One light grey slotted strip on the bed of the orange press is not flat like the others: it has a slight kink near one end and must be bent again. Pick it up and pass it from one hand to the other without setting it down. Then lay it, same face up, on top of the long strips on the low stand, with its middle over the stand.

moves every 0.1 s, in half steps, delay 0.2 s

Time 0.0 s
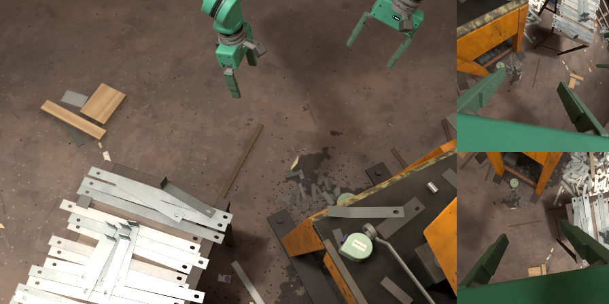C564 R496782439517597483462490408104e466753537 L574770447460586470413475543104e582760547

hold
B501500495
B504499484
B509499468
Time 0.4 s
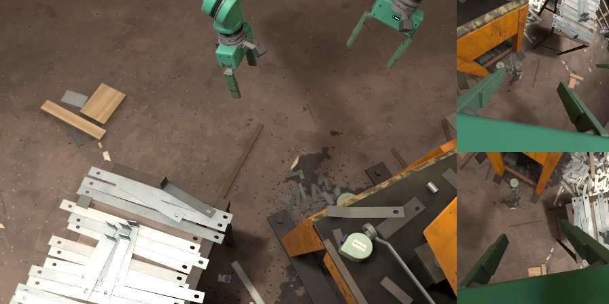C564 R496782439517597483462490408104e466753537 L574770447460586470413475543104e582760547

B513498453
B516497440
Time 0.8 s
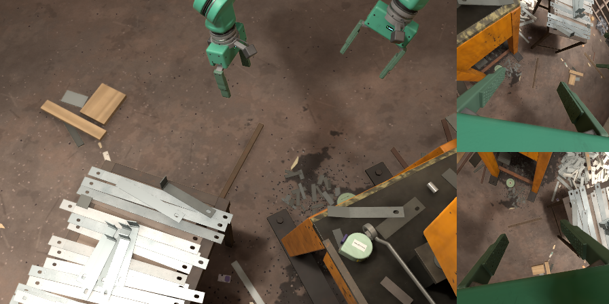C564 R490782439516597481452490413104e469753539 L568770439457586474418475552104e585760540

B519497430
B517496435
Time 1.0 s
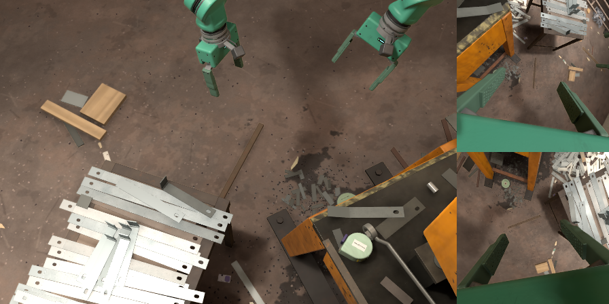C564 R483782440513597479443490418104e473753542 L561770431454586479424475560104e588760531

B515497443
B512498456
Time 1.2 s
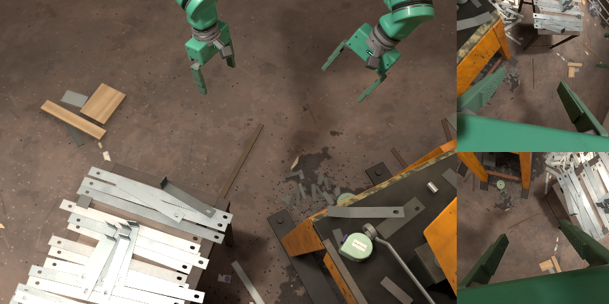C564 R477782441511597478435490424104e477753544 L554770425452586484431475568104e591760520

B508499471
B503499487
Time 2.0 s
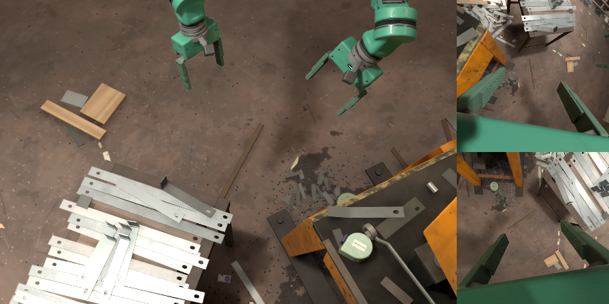C564 R470782444509597477427490433104e483753545 L544770418451586489439475575104e592760507

hold
R501500496499504504460 L501502498504492501472
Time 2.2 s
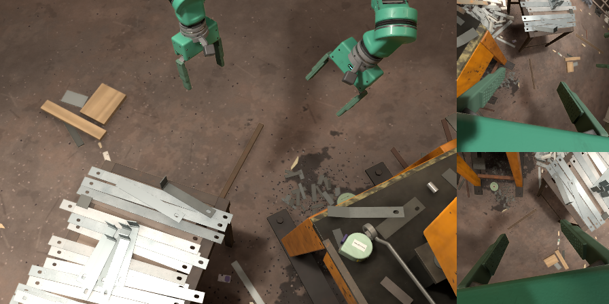C564 R470782444509597477427490433104e483753545 L544770418451586489439475575104e592760506

R503500487496510510460e464498508 L504504495513482503500
R508502473491518519460e425502506 L504510493524464505500
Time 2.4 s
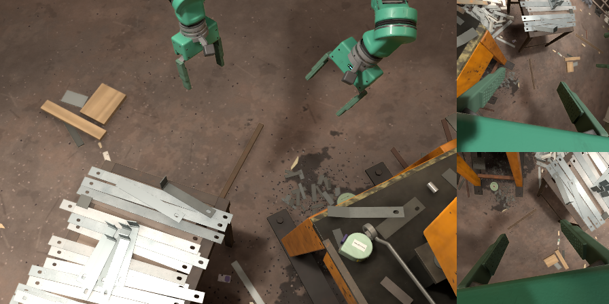C564 R470782444508597477427490433104e483753545 L544770418451586489439474575104e592760506

R510502458488526529500e394510490 L505512488536448508500e498494499
R515502447481532537500 L508516485543436509500
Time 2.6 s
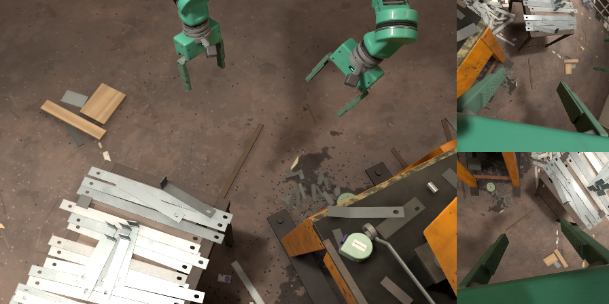C564 R470782442503597475425486436104e480753546 L545770418450586490434470569100e592759506

R517498438474536541460 L510516482547430510500
R522498432467536543460 L510518482549426508500
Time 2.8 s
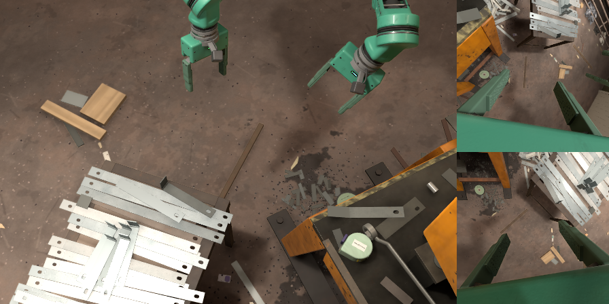C564 R471782438491595472421476444092e471753546 L545772417450586492424460551083e592758506

R526496427462532544500 L510520482552422508500
R530494423456526541500 L510522482554418508500
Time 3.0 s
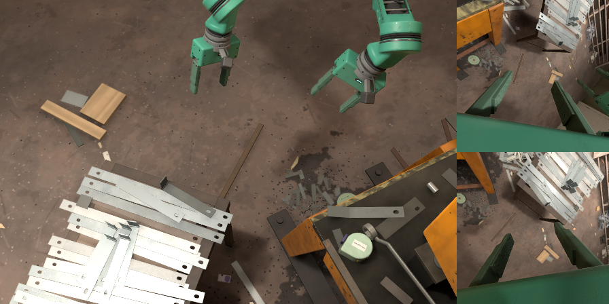C564 R473782432474590466419460456074e459756539 L546773415449586494416452525076e592757505

R532490421451518537500 L511522481554420508500
R535490421445508532500 L513522479554420508500
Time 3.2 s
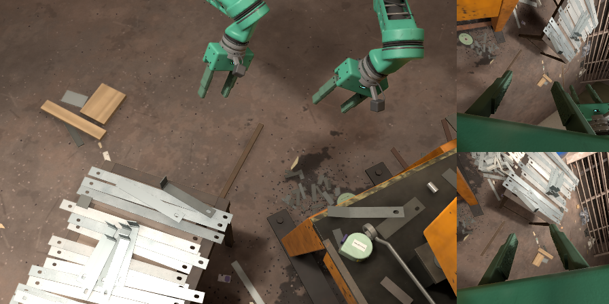C564 R475782425457580458423444471056e454760529 L547775413448585495415448493076e591756504

R539490422444496528500 L513522479554420508500
R540492424442484521500 L511524478556420506500
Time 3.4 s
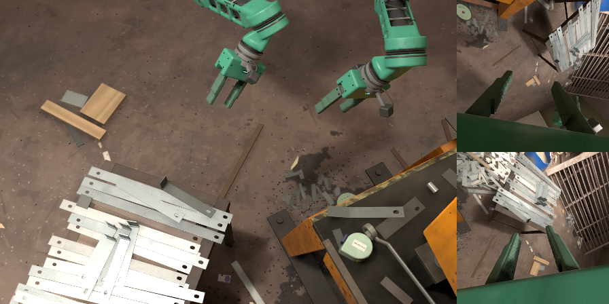C564 R479781417446566449429431486048e454763521 L548777411447585497422450462076e591754503

R541494426444474512500 L511526478557420505500
R542496431448464502500 L513526476557422505500
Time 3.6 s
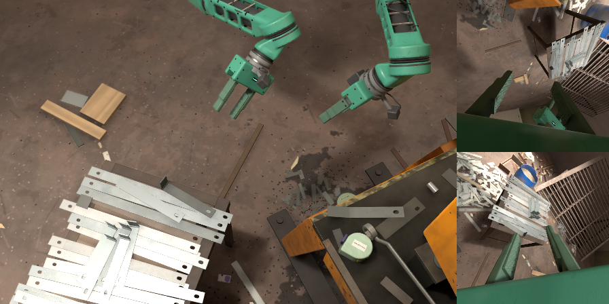C564 R483780410442550436436423498048e454766517 L549779409446584498438458434076e591753502

R543496436453456496500 L514526475557422505500e499494477
R543498442458450490500e482502530 L515528473557422505500e500498476
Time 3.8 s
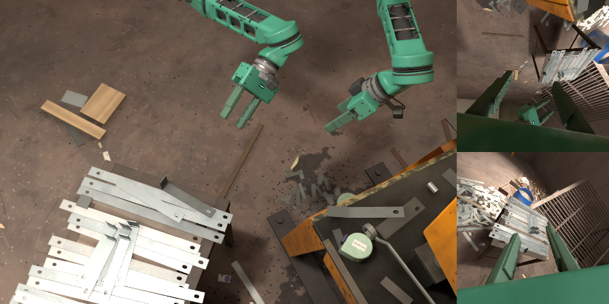C564 R487779403446535423439421507048e453767516 L550782407445583500459472413076e591751500

R543500448464446487500e487484558 L514528472557422505500e500498476
R544500453472442483500 L515528471558422503500
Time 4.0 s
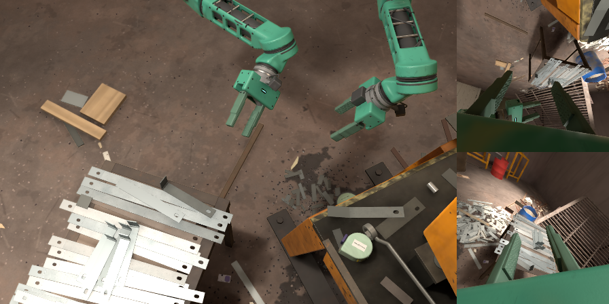C564 R491779397459523412436424510048e451767519 L552785405443582501483489402076e591750498

R540506461479442482500e504478544 L516532469558424503500e501500472
R539506468485442481500e536490556 L518536468558424503500e502504470
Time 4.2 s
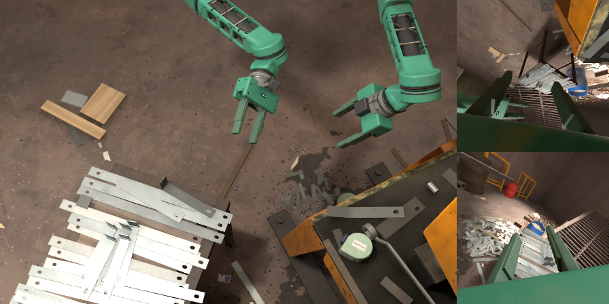C564 R495779391476514404431428507048e450767523 L553787402441581502509509401076e591750495

R538506469490440481500 L519534466560422502500e504500469
R535506475495440482500 L518534465560422502500e503494466
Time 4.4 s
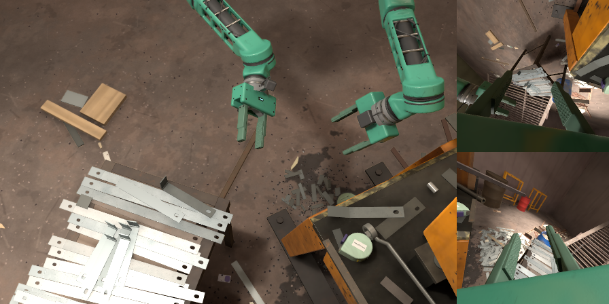C564 R501780387499507400426433496048e453765531 L555792398440580503538532414076e591750491

R534504477499442483500 L519536463560424502500
R533506478502442486500 L520538462560424502500
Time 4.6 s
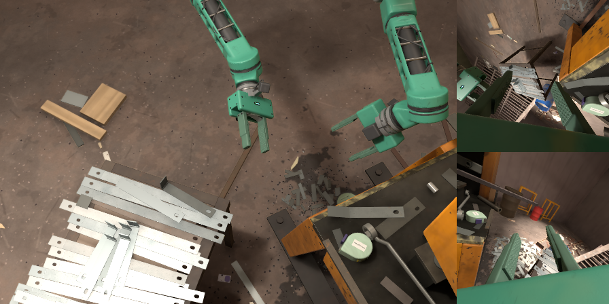C564 R504780385515505401424436485048e455765533 L556794396439579503554545429076e591750489

R531506480508440488500 L521538460562424502500
R530510484514440493500 L521538460562426502500
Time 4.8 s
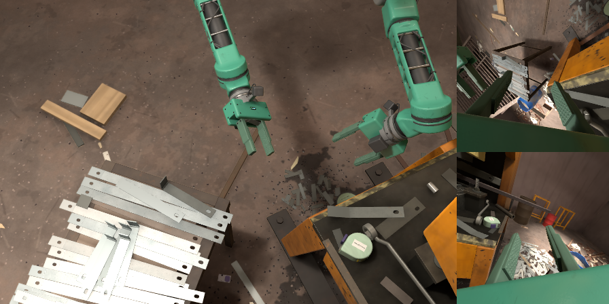C564 R507781382533504406425440471048e462765534 L558798392437578503568557454076e591749486

R529512485520440499500 L520538459562426502500
R525516487527442505500 L520540459562426502500
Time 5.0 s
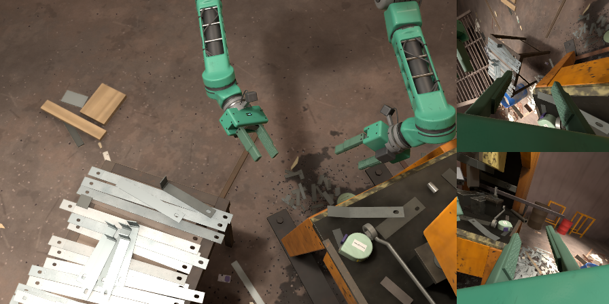C564 R511782381551505414430444455048e469765530 L560801389436577504576564486076e592748482

R522520490533444511500 L520542459562426502500
R518524492538452517500 L520540459564426503500
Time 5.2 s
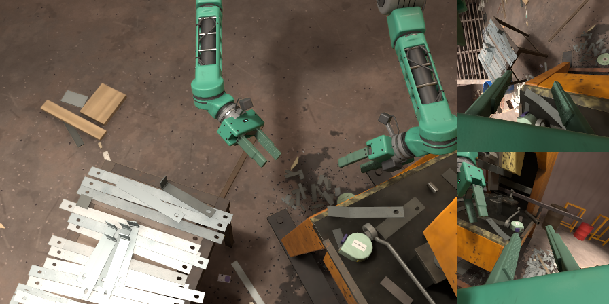C564 R514783379567510426441447439048e473767523 L562805385435576504575564517076e593747477

R515526492543458524500 L521540460565426501500
R511528494546466532500 L520538462565426501500e512496452
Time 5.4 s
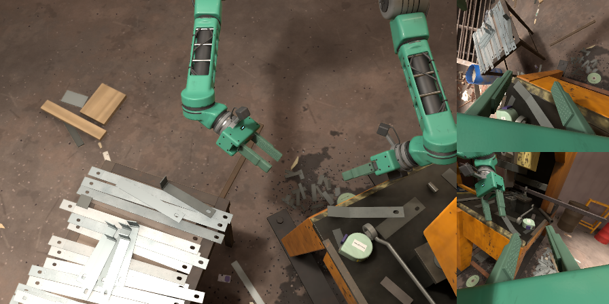C564 R516786378578521441455453424048e474769513 L564809381433574504566558548076e594746472

R507528495548472537500 L520538462565428501500e511508457
R504526498545482540500 L518532465560434502500
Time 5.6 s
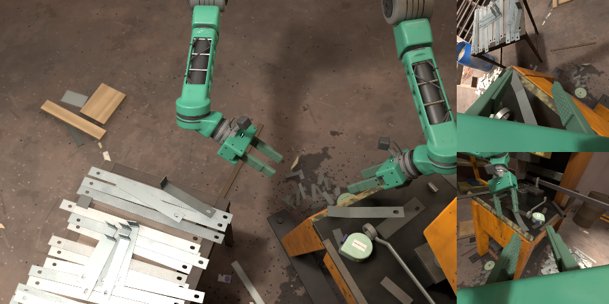C564 R517788378582535455469461413048e473769503 L566813377432573503551544574076e595744467

R500524500541488538500 L517530472555440501500
R500516500532494531500 L511520478543454500500
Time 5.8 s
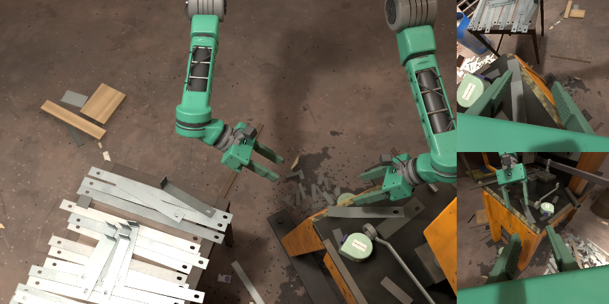C564 R518791377580551469481472406048e472768493 L568816373430572503531527591076e596745463

R499512502523498520500 L506514487528468501500
R499508502514500512500 L502506494516484500500
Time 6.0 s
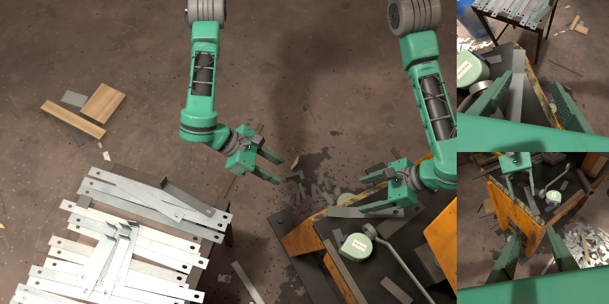C564 R518793377574564479487483402048e472766486 L569819371430571502513509599076e598744459

hold
L500502500
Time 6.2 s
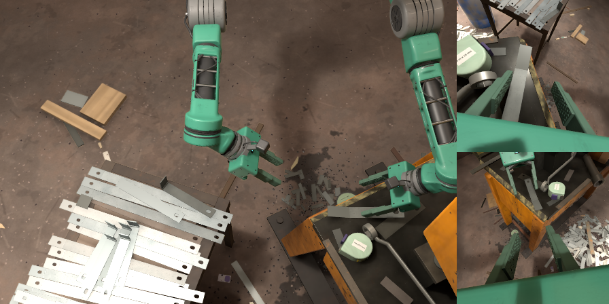C564 R518794377570569483488488401048e473765481 L570820369429571501503501600076e598743456

Le497532513
hold
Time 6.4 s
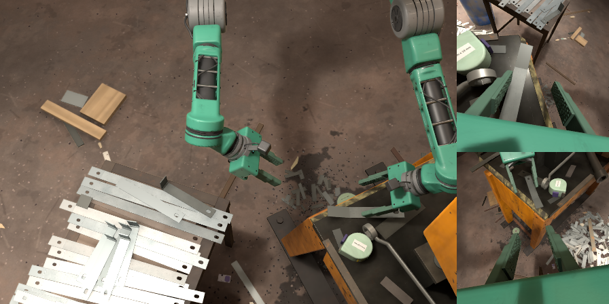C564 R518794377569570485488490401048e473764480 L570820370429571502502499600076e599743456

Le498528514
hold
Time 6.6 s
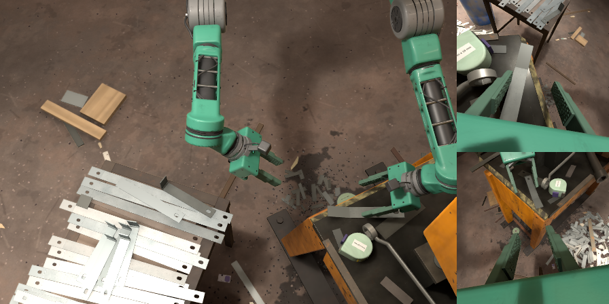C564 R518794377569570485488490401048e473764480 L570820369429571502502500600076e598744456

hold
L504502490500500500470
Re500498500 L506506478500500500468e504506480
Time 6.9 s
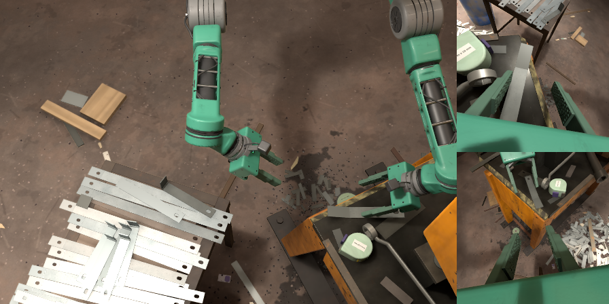C564 R518794377569570485488490401048e473764480 L570820369429571502503500600076e598744456

L511514467
L511524467
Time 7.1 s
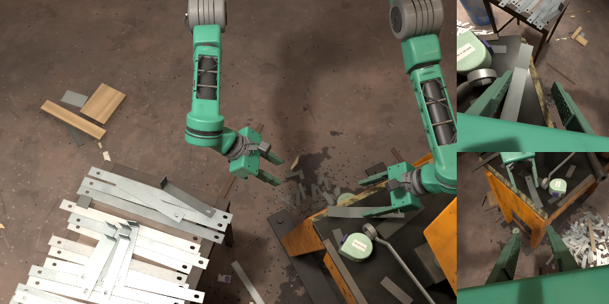C564 R518794377569570485488490401048e473764480 L570821369429571502503499600076e599744454

L508528475
L504528490
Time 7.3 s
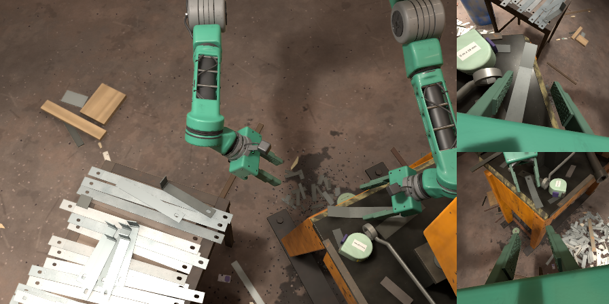C564 R518794377569570484488490401048e473764480 L571822366429571502503500600070e599745452

R499500502 L501520498
L500514503
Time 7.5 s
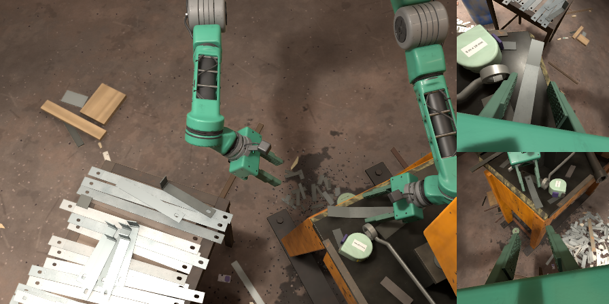C564 R518794377569570484488490401048e473764480 L572824363429571502503500600053e600744448

hold
hold
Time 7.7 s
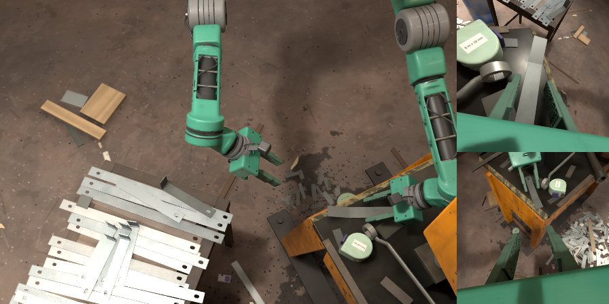C564 R518794377569570484488490401048e473764480 L572826363429571502503500600044e600745447

L500506500500498500492
L500506500500498500490e498510506
L500506500501500498490e498510506
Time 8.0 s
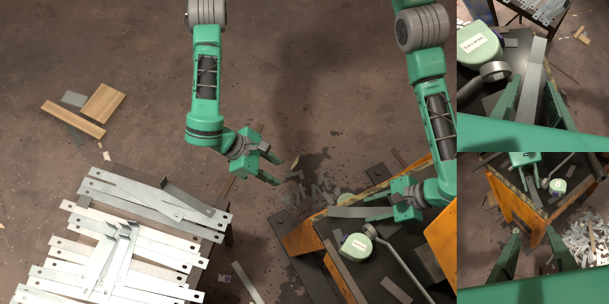C564 R518794377569570484488490401048e473764480 L572826363429570502503500600044e600745447

L499506502500500497500e498508506
Le499502504
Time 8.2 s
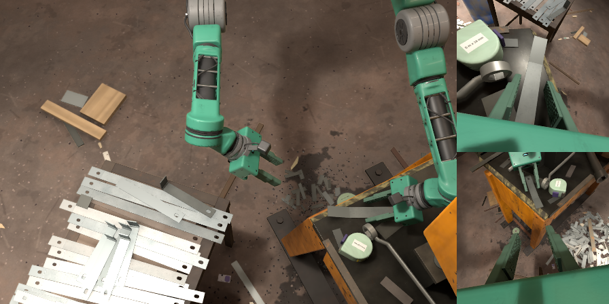C564 R518794377569570484488490401048e473764480 L572826363429570502503500600044e600745447

L500504503500500500460
L502502501500500500466
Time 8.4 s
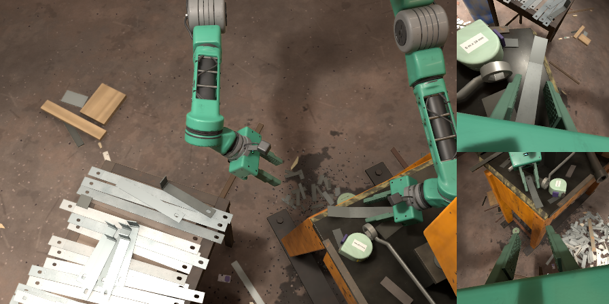C564 R518794377569570485488490401048e473765480 L572826363429571502502500600039e600746448

hold
hold
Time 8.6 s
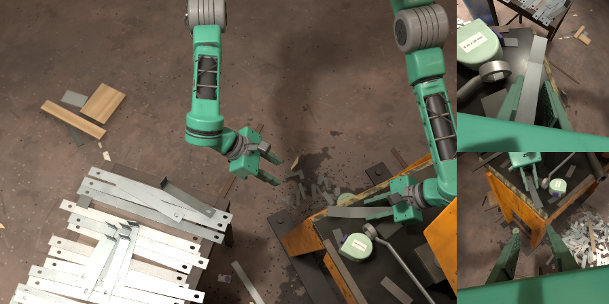C564 R518794377569570484488490401048e473764480 L572826363429570502503500600034e600746448

hold
hold
